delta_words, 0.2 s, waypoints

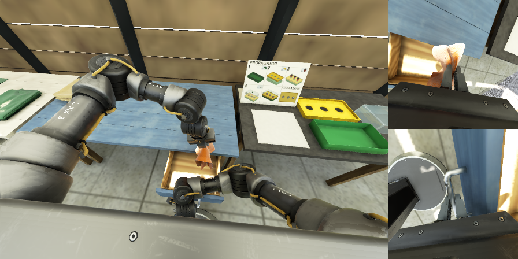R -29 799 104, 2 98 18, 11 -18 98, 12. L 54 530 328, 26 94 23, 97 -25 -5, 8. Base. Head 5 52. Camera 1507, 0 79 61, 100 0 0

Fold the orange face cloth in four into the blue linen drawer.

R left 2 down 1 near 5 tipnear 1 cw 1 close 12 L left 3 down 7 near 22 tipright 4 close 4 B500500500
